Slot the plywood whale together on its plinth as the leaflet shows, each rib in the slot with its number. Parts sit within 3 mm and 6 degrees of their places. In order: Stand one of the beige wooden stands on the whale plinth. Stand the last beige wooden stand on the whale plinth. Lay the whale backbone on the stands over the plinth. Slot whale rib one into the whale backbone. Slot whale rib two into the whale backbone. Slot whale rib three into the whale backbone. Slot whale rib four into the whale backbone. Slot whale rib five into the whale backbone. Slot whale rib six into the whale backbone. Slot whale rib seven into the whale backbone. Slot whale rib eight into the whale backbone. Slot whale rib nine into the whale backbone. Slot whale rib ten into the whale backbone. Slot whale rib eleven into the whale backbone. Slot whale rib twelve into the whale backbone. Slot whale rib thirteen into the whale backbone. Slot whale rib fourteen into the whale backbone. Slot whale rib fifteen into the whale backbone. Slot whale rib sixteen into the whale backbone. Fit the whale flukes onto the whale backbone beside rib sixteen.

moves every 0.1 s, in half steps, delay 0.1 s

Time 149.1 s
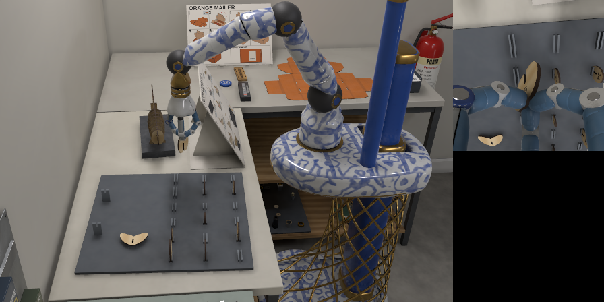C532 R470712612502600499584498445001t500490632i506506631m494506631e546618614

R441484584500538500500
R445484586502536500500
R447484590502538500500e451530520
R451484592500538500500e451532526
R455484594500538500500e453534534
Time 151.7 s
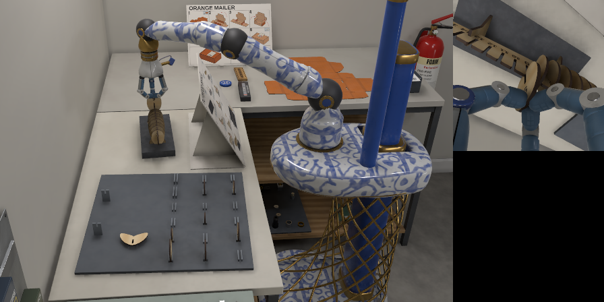C532 R439713682502600498518498402001t500490632i505506631m494506631e511649646

R500534500t500505497i493495495m507496495
R500532500t500499500i501500500m499500500
R502522500t500499500i501501500m499501500e494506490
R502510498t500498500i502501500m498501500
R500504498t500498499i502501499
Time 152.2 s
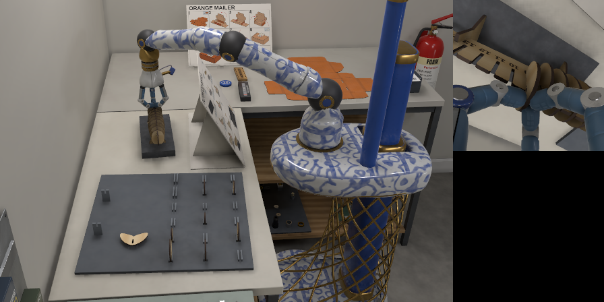C532 R439722681502600498518498402004t500488633i507506632m493506631e510651645

R500502498t500496499i503502499m497502499
Rt500496500m497502500
Rt500498500i503501500m497501500
Ri503500501m497500501
Rm497500501
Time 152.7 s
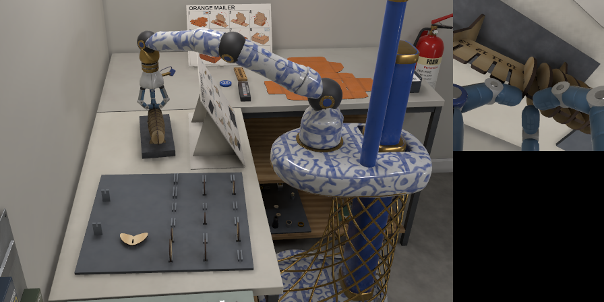C532 R439723681502600498518498402012t500484632i510508631m490508631e510651644

R500496500t500500501i502500502
R500486500i502500501m498500501
R502472496t500497501i504501501m496501501
R507460472500498500500t500496500i504502500m496502501
R512456442500496500500
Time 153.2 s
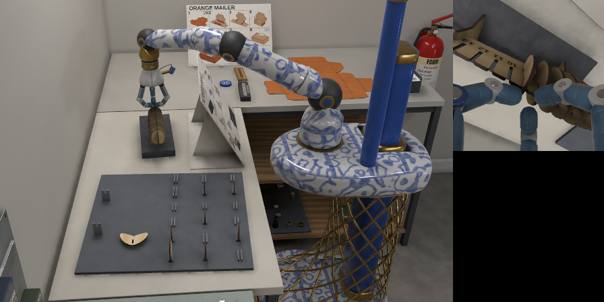C532 R440720681502600498518498402016t500483633i514508632m486508632e510650644

R517468417498490500500i502501500
R520482401498480502500
R522494395498474502500e534460435
R524498393498470502500
R522502393498468500500
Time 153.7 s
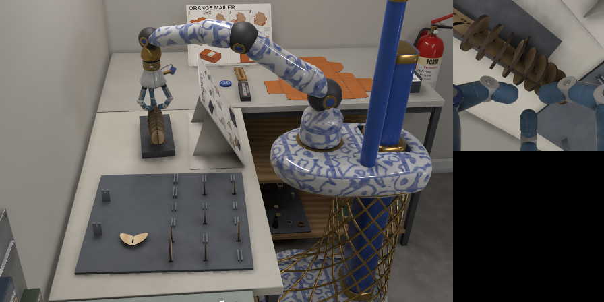C532 R444713658501600497531497405023t500480633i517510632m483510633e518638630

R522504393496468500500
R522506393496470502500
R522508393498470502500e530482457
R522508393498468502500e526488457
R522510393496468502500e523492463
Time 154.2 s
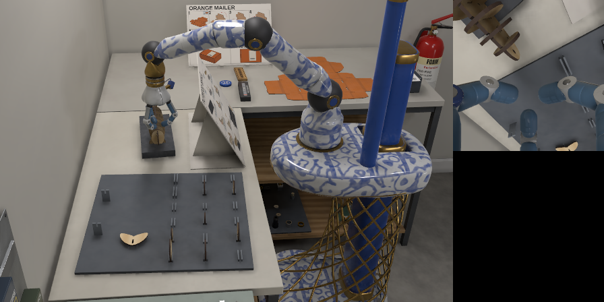C532 R450715629500600495558496418023t500480633i517510632m483510633e527631618

R522510395496470502500
R522512395496468502500
R522512395496468502500
R522512395496470504500
R522512395498470504500e513508462
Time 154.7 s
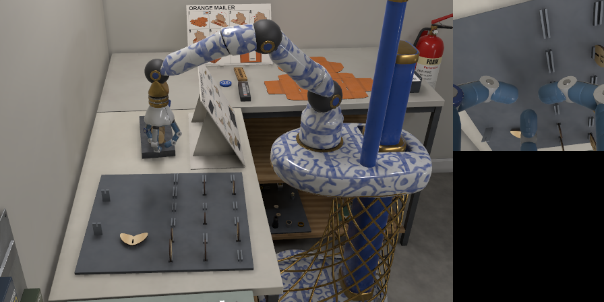C532 R454718602499600493578496437023t500480633i517510632m483510633e533629608

R522514395498470502500e509514460
R522516393496468502500e505518464
R520514395496468504500e505520466
R522514397496470504500e503522466
R522516395496470502500e501528464
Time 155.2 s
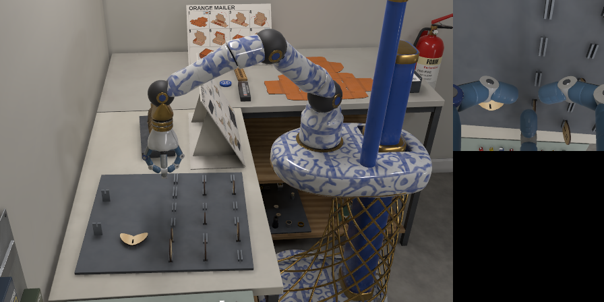C532 R460722570499600490594497466023t500480633i517510632m483510633e535633598

R522518395496468502500
R522518393496468504500
R522520395496470504500
R522522397496474502500
R519524405496480502500
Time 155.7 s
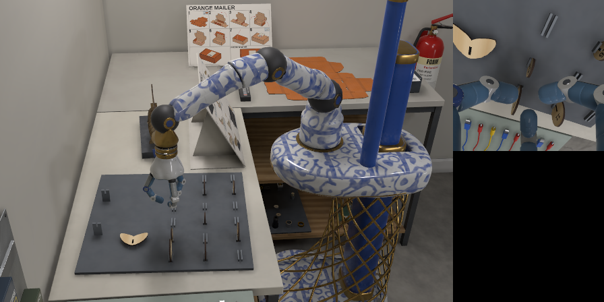C532 R466727541500599488600499494023t500480633i517510632m483510633e534643588

R517526415498488502500
R512528434498494502500
R510530454
R505518478
R500504494
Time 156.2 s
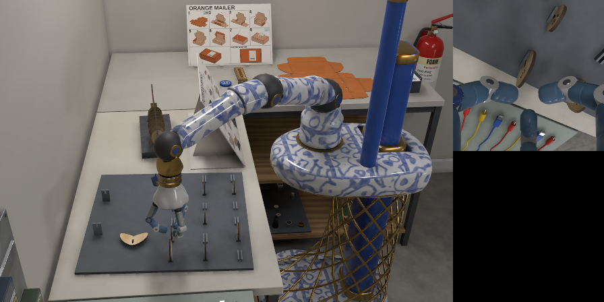C532 R470734521501599487600500506023t500480633i517510632m483510633e532659580

hold
hold
hold
hold
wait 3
R498512502
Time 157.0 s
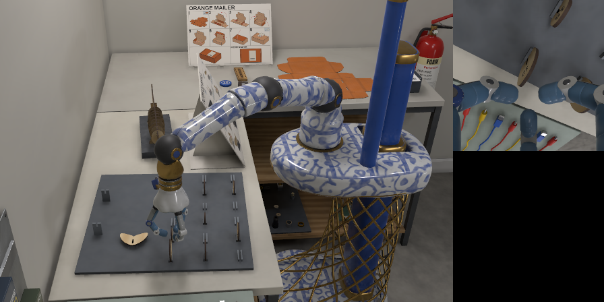C532 R470735520501599486600500505023t500480633i517510632m483510633e532659579

R496526502t500503500i498499500m502498500
R496532502t500506500i496498500m504497500
R498530502m504497500
R498524502t500504500i496498500m505497500
R498516500t500504500i496497500m505498500
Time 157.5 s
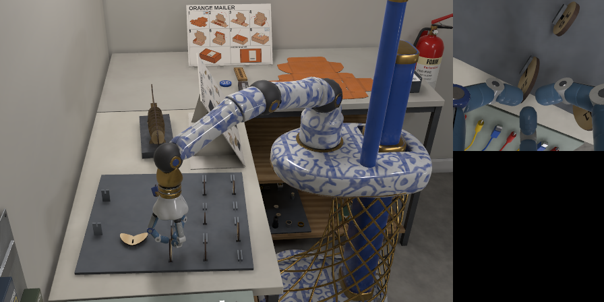C532 R470742520501599486600500505014t500486633i514508633m487507633e531662579

R498508500t500504500i496497500m505498500
Rt500504500i496497500m505497500
R500500500t500499500i495497500m500499500
hold
Ri495497499m499500499
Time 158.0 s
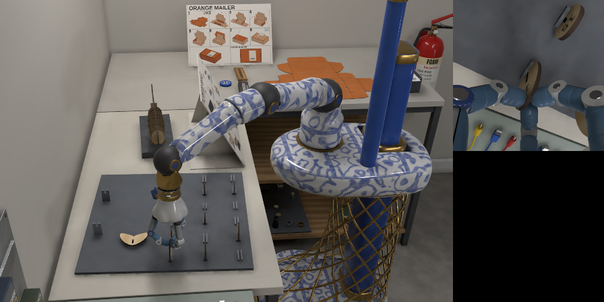C532 R469743520501599486600500505006t500488633i508505634m491505633e530663579

Rt500505497i495497496m506496496
R500498500t500514491i486491487m517490487
R500488500t500520484i479487476m524486476
R500474500t500520483i477485472m524485473e506490498
R500460500t500521483e506486500
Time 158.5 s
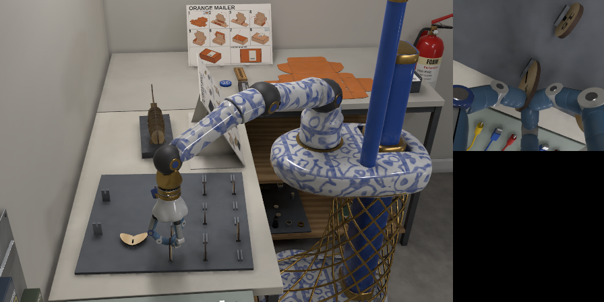C532 R469742520501599486600500505001t500489632i505505632m495505632e531663579

R500450500e504484504
R500446502e502484506
R500446500e502486506
R500468500e500494502
hold
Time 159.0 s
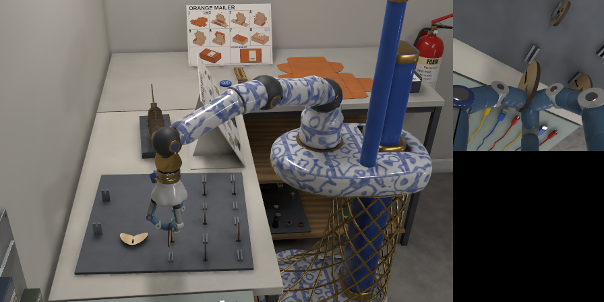C532 R469729520500599486600500505001t500490632i505505632m495505632e532659580

R500500500
hold
R500496504
R497480522
R493464542498502500500
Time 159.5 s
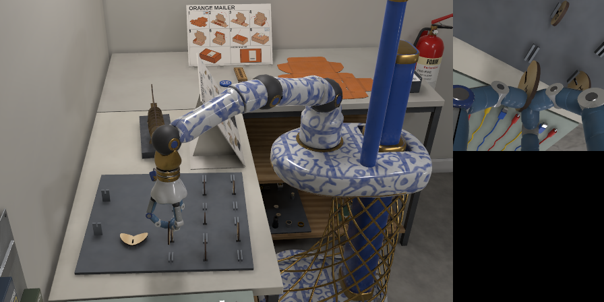C532 R469728520501599486600500505001t500490632i505505632m495505632e532658580

R488460568498508500500
R483464587500514498500
R481470597502520498500t500520484i477484471
R480474603502526498500e515446539
R482476603500530498500
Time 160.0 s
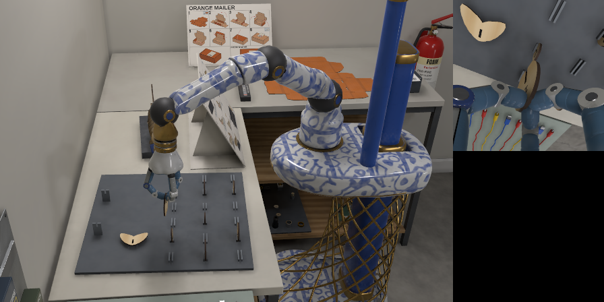C532 R465719542499599485600500493001t500490632i505505632m495505632e534641590

R480478605500530500500
R478480603500530498500
R480482605502530498500
R480482603502530498500e507474532
R480482603500530498500e505478530
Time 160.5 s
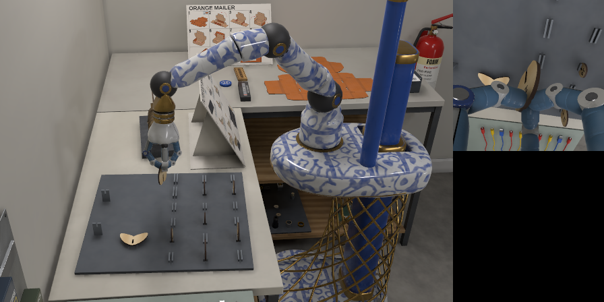C532 R460713570496599485594499465001t500490632i505505632m495505632e537629601

R480484607500530498500e501482534
R480486605502530500500
R480486605502530500500
R480484603500530498500
R478486603500530498500
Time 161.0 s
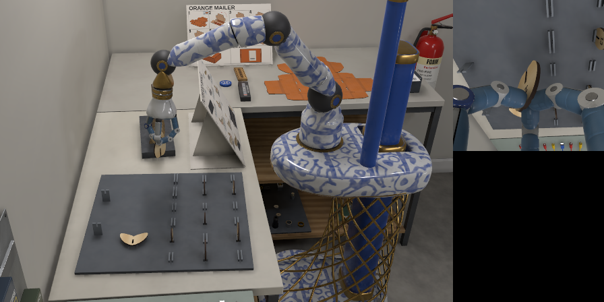C532 R455709596493599486581498442001t500490632i505505632m495505632e538624611

R478488603500530498500e487500526
R480488605500530500500e485502525
R480488603500530500500e485504529
R480488605500530498500e481506531
R480490603500530498500e477510531
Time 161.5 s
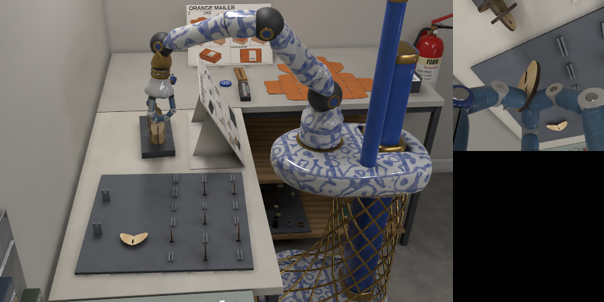C532 R450706628490599488559496419001t500490632i505505632m495505632e534624620

R480490605500530500500e475514533
R480490605502530500500
R480492607500530500500
R478494605500530500500t500519485i476484470
R480496605500528500500
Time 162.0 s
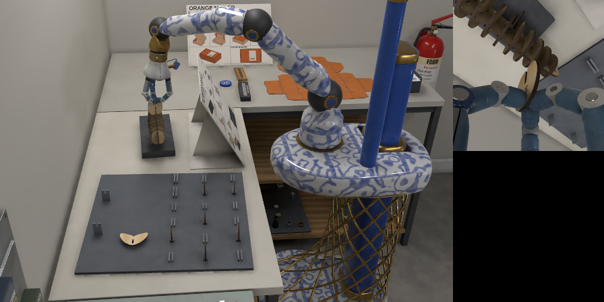C532 R444703657488599491534495406001t500490632i505505632m495505632e527628630

R480500603500524500500
R481504595500516500500e468538547
R483510585
R488518562502502502500
R492524544500502502500
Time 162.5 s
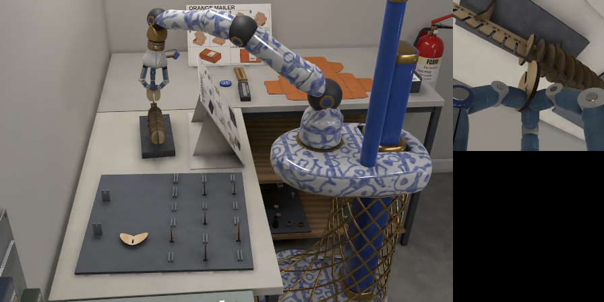C532 R440705682488599492519495402001t500490632i505505632m495505632e518638644

R497516522
R498506506
R500500500
R500500500502500500500
hold
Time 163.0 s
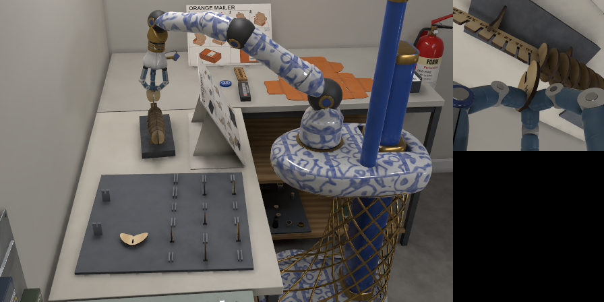C532 R439707687487599492518495402001t500490632i505505632m495505632e516641648

hold
R502508500500500502500
R502516500
R500520500
R500522500
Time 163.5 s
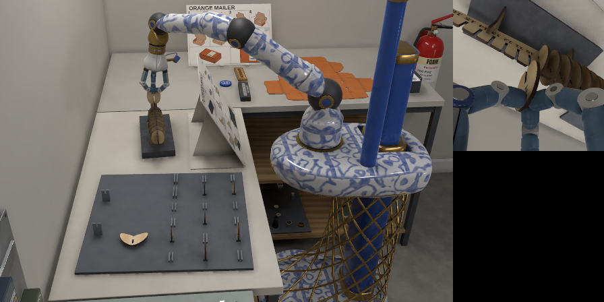C532 R439709687486599493518496402001t500490632i505505632m495505632e516640647

R500532500
R500540500t500515490i480487478m519487481
R500544500t500505497i492495494m507495495
R500544500t500499500i501500500m500500501
R502530500t500498500i501501500m499501500
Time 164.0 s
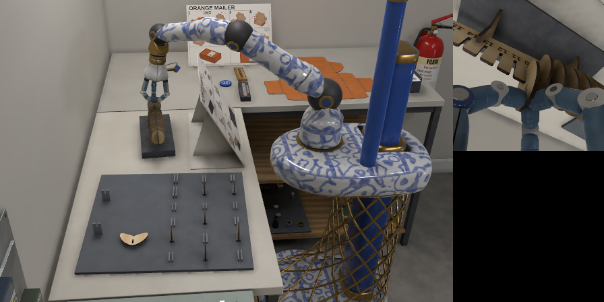C532 R439719687486599493518495402001t500489632i505505632m495505632e515643647

R500514498t500498500i501501500m498501500
Rt500498499i501501499m498501499
R500500498t500495499i505503499m495503499
R502500498t500496500i506502500m495502500
Rt500498500m495501500
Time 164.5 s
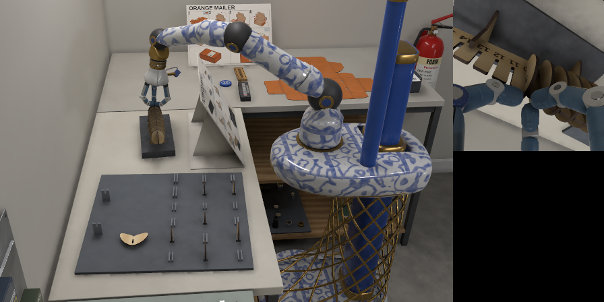C532 R439723686486599493518496402011t500484632i510507632m491507632e514643647

Rt500501501m497500501
Rt500501500
R500496500
R500486500
R500474496t500498500i503501500m497501500e504494492
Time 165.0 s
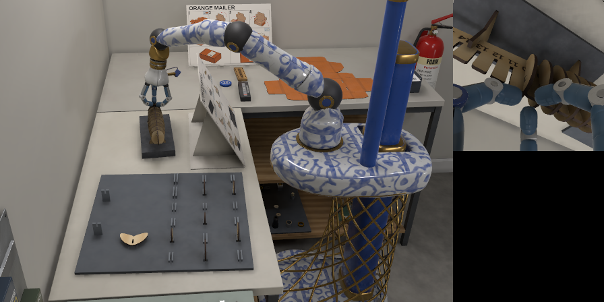C532 R439723686486599493518496402015t500484632i513508633m487508633e514643646

R507468470500498500500t500496500i504502500m496502500e511480474
R514470440500496500500e522464457
R523484415502490500500e530458445
R527500403502482498500e532462441
R530510399502476498500
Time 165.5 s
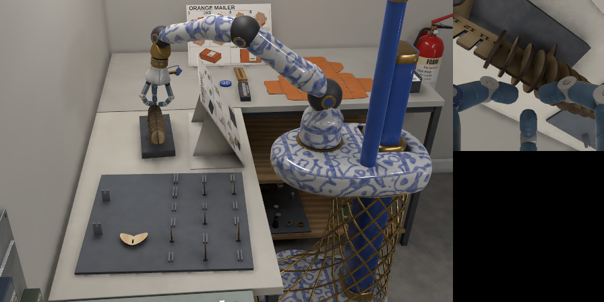C532 R442717672486599493524497403023t500480632i517510633m483510633e519636638

R530512399502474498500
R532514397504472496500
R530514397504470496500
R530516399502470498500e528484455
R532514399502470498500
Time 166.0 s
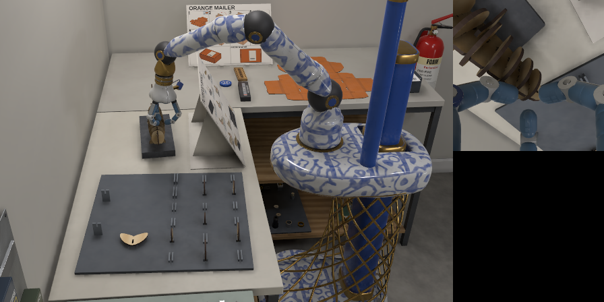C532 R450721644489599493548499412024t500480632i517510633m483510633e528628625

R534514399502472496500
R534512399502472496500
R532512401504470498500
R534512399504470498500e525496461
R536512399502472498500e523500461
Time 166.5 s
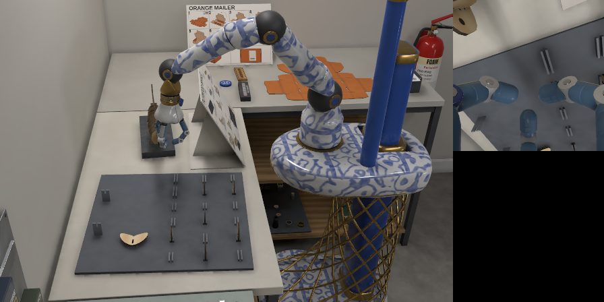C532 R459724616493600494570501429024t500480632i517510633m483510633e535624614

R536512399502472498500e521500463
R534510401502470498500e519502467
R536510399502470498500e519506465
R538510399502472498500
R536508401502472498500
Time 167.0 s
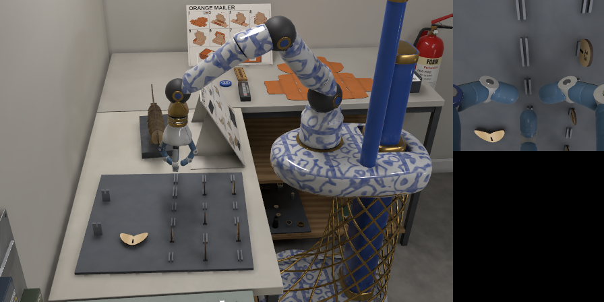C532 R469728588496600495587501451024t500480632i517510633m483510633e541625604

R536506399502470498500
R538506399502470498500
R540508399502470498500e515518459
R538506399502472500500
R538506399502472500500
